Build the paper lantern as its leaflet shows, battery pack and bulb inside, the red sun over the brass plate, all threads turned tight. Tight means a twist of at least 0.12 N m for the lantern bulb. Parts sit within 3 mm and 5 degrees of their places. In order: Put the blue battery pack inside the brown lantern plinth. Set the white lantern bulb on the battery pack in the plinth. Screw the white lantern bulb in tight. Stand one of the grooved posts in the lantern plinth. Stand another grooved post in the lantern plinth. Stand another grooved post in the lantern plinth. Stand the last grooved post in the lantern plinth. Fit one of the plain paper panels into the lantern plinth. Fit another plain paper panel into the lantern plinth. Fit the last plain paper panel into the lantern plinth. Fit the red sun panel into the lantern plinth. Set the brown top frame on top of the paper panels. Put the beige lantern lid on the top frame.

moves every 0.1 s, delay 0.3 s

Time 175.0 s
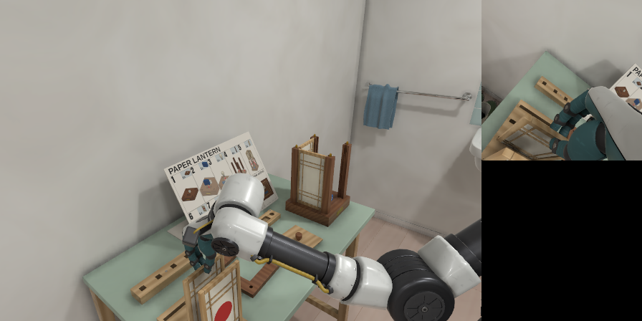C525 R471623383500600500425500566005t515535625i524555626m506555626r490540566l479539559e560605346

Rt501511497m499494498r500500497
Rr500500497l500500498
R500496498r500500497l500500498
R500493498t501510496i499495498m499495497l500500498
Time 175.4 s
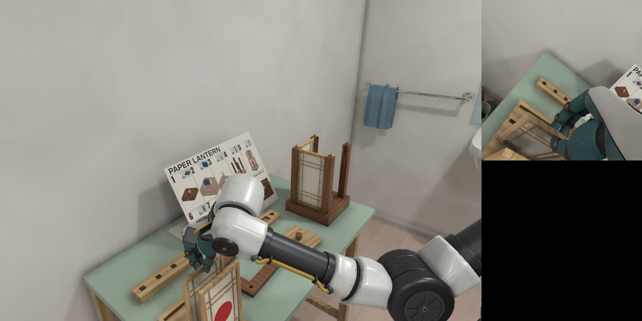C525 R471623383500600500425500566004t515536624i524555625m507555625r490540562l479540556e560605346

R501488499t501510497r500501497l500501498
R501483499m500495498l500501498
R501475500t501510497m500496498
R501467500r499501499l500501499
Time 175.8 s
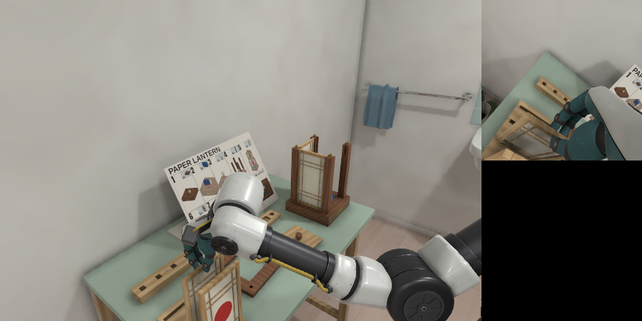C525 R471622383500600500425500566004t515536624i524555625m506555625r490540559l479540553e560605346

R502458504t501509497i499496499l500501499
R503449510r499502499
R504443516
R505439519
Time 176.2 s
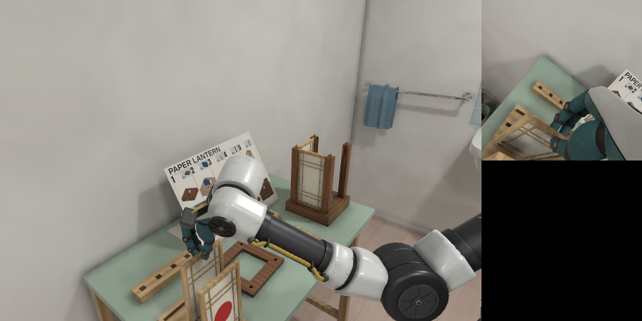C525 R471612383500600500425500566004t515536624i524555625m506555625r490541557l478541551e557602346

R506439520
R505439519
R505439518
R505438518
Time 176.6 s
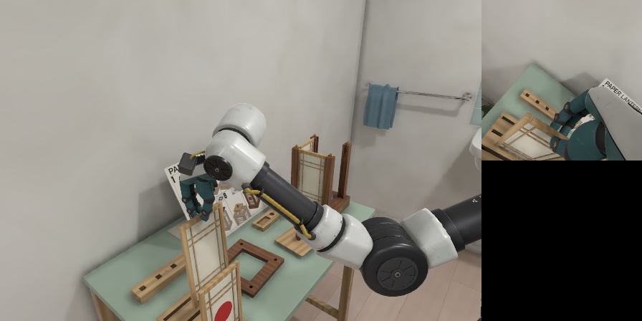C525 R472591390500600500425500566004t515536624i524555626m506555625r490543556l478542551e551592351

R505439517
R505440517
R505446515
R504454513
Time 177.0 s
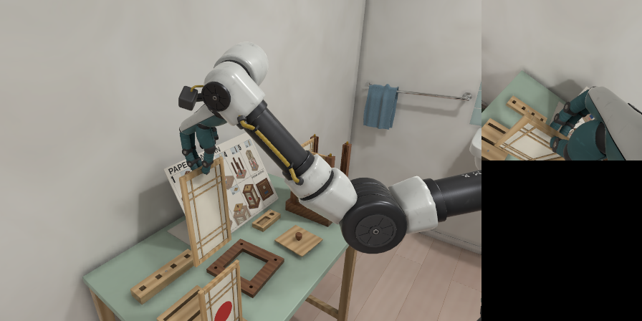C525 R474568397500600500425500566004t515536624i524555626m506555625r490543556l478542551e545578359

R503464509
R502476505
R502486501
hold
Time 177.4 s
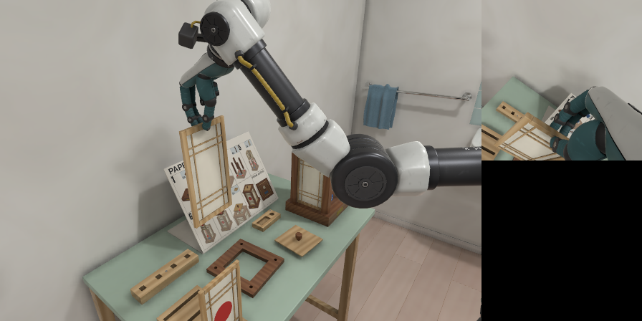C525 R475549404500600500425500566004t515536624i524555626m506555625r490543556l478542551e542561365

hold
R501498499
hold
hold
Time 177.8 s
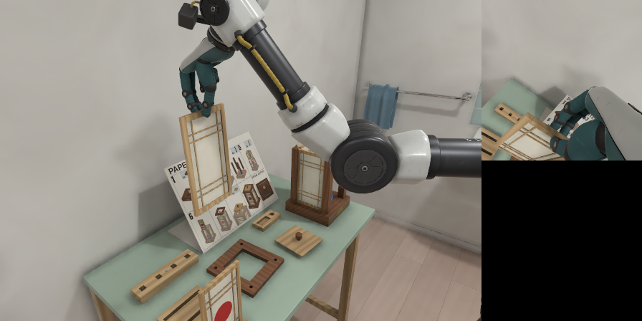C525 R475545405500600500425500566004t515536624i524555626m506555625r490543556l478542551e542555366

B503500495
B507500485
Ri498495498m500496499 B512501473
B518501462
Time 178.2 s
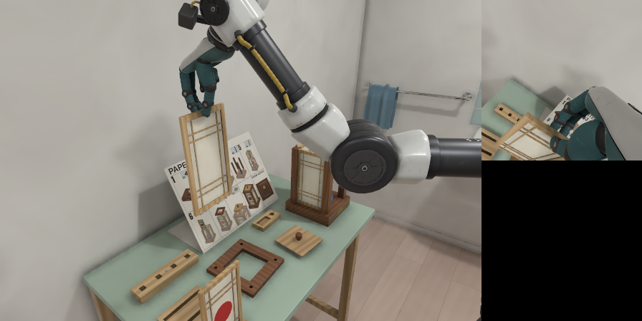C525 R475545405500600500425500566004t515536624i524555626m506555625r490543556l478542551e542555366

B523501452
B527500443
B531500434
B534500427
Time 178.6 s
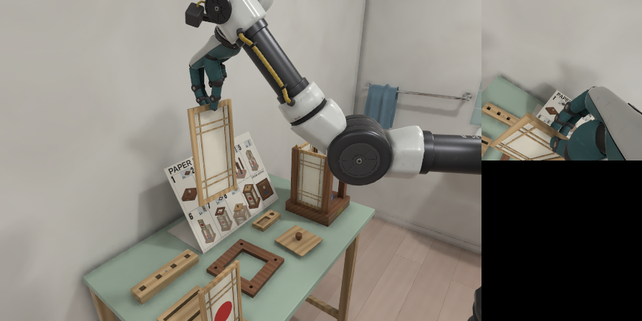C525 R479544417500600500430500572004t515536624i523555626m507555626r490543556l478542551e541555372

B537500421
B538499418
B539499417
B539499416
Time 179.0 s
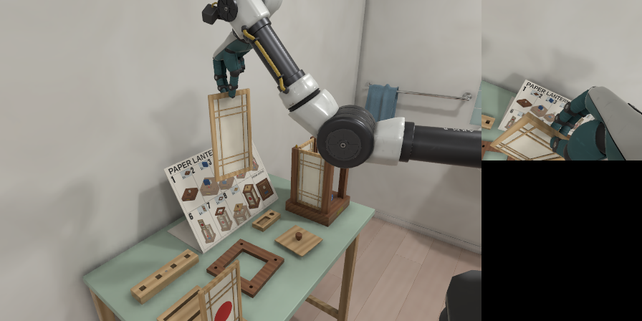C525 R490545445500600500445500584004t515536624i523555626m507555626r490543556l478542551e543555387

B540499415
B538499420
B536500424
B533500428
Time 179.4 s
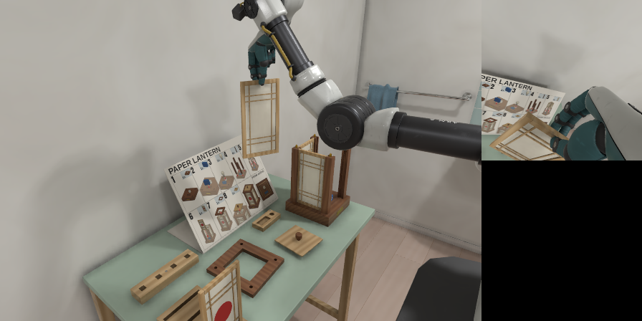C525 R511545475500600500467500594004t515536624i523555626m507555626r490543556l478542551e549555407

B529500436
B526500445
B522500453
B516500465
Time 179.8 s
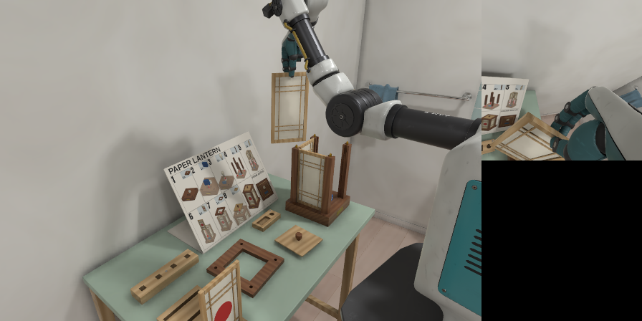C525 R535545497500600500488500599004t515536624i523555626m507555626r490543556l478542551e558555423

B511501475
B506501488
Rm499495497
hold
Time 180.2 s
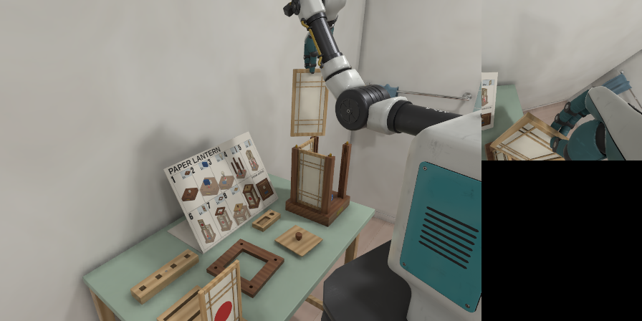C525 R551545508500600500500500600004t515536624i523555626m507555626r490543556l478542551e566555432

hold
hold
hold
hold
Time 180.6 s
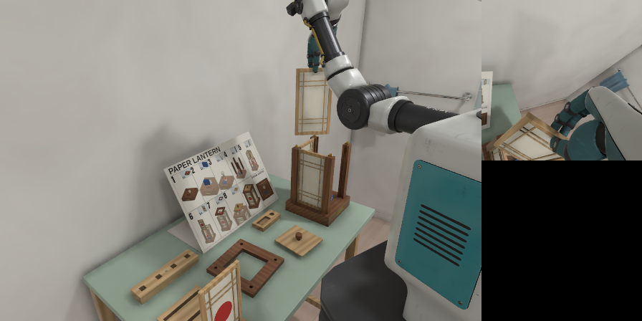C525 R553544508500600500501500600004t515536624i523555626m506555625r490543556l478542551e567555433

hold
hold
R501499498501501500500
R502500499502503500500
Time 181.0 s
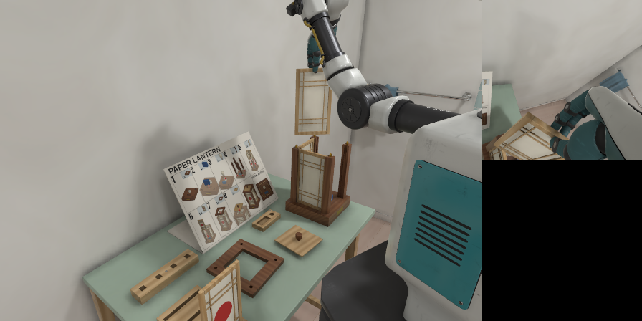C525 R553545509500600500501500600004t515536624i523555625m506555625r490543556l478542551e567555433

R504502500504507500500
R505504500506510500500
R508506501509513500500
R509507502510515500500
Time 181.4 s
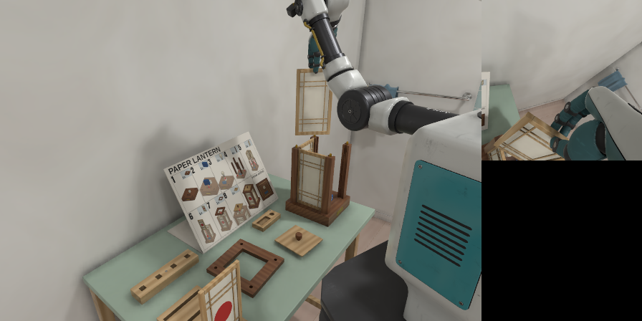C525 R554545509500600501504499600004t515536624i523555625m506555625r490543556l478542551e567556433

R510508502511517499500
R510508502511518498500
R510508502511518497500
R510507502511517497500
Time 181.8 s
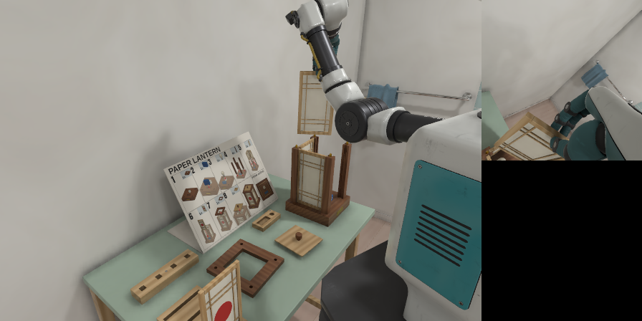C525 R557548510501599513521487597004t515536624i523555625m506555625r490543556l478542551e565562432

R510506503510517496500
R510504503510517495500
R509504503510517495500
R508507503509516495500
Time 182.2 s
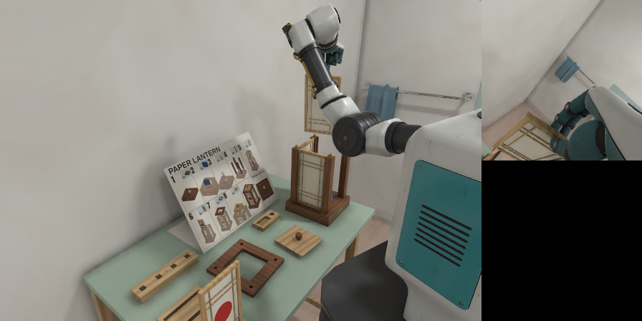C525 R561551512509596526543473586004t515536624i523555625m506555625r490543556l478542551e564570429

R506511502507513496500
R504515501505510497500m500496499
R502516499
R501512499501502499500
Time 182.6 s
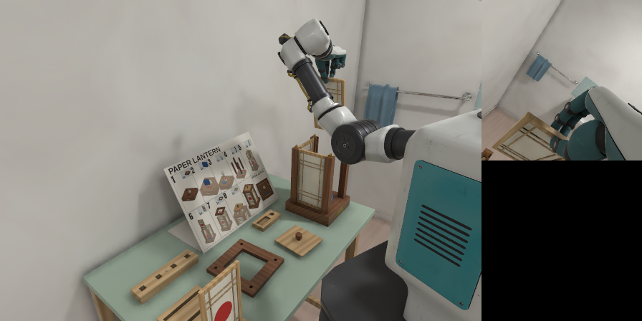C525 R566554515522591534558460571004t515536624i523555626m506555625r490543556l478542551e563574427

R500506498
hold
hold
hold
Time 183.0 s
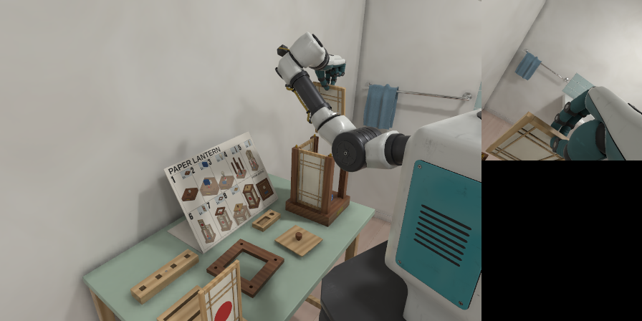C525 R567560515526590535562456566004t515536624i523555626m506555626r490543556l478542551e563578426

R499498499501501499500
R498498499501503496500
R496499498501504495500
R495500496
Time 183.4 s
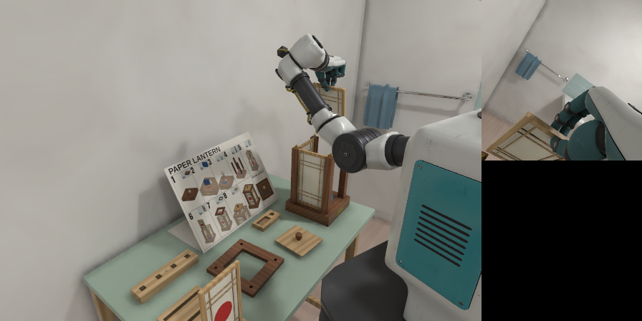C525 R567560515526590535562456566004t515536624i523555626m506555626r490543556l478542551e563579426

R496501495
R497501494
R497501494
R496501494
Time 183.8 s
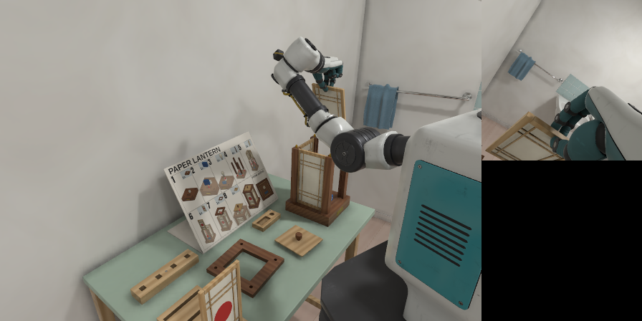C525 R566561515532588535562453563004t515536624i523555626m506555626r490543556l478542551e562578425

R496502494
R496502494
R497501494
R500499496499500501500
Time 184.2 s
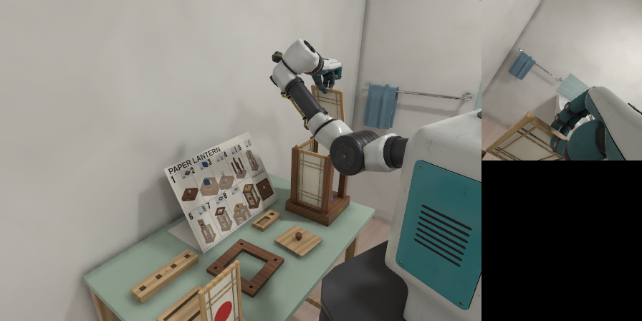C525 R564562513532588535562453563004t515536624i523555626m506555626r490543556l478542551e562580424

R503499499498500501500t500508498i500496499m500495497
R504498501497499501500
R502499501497497500500
R500498500498496500500
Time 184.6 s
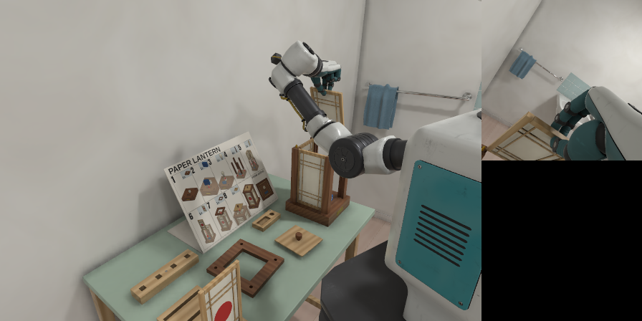C525 R564563512531589535562454563004t515536624i523555626m506555626r490543556l478542551e561581423

R499499499498496499500
R499498500498497499500
R499498502497498500500
R500497505497500500500
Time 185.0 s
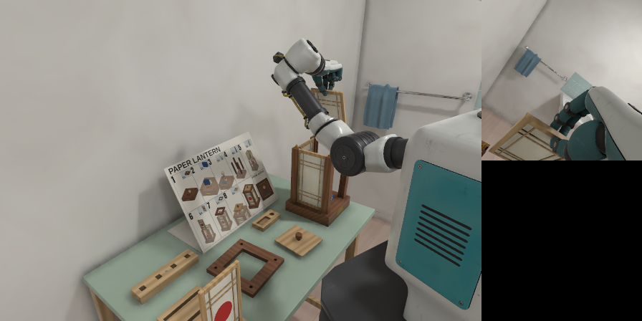C525 R565563513529590533560456567004t515536624i524555626m507555626r490543556l478542551e562580424

R500497504498501500500
R500498501499501500500
hold
R500498498
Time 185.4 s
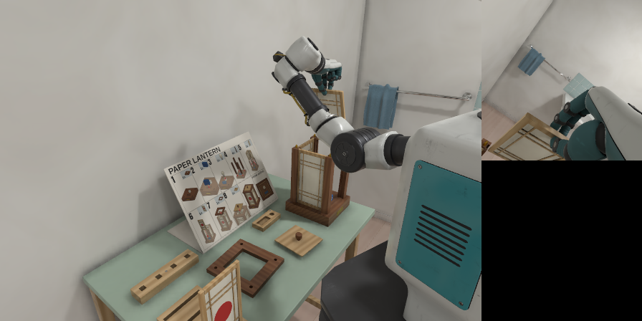C525 R565563515529591529558459570004t515536624i524555626m507555626r490543556l478542551e562578425

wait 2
R499496498
R500493498
R501491498503501500500t501509497i499496498
R503491498505502500500
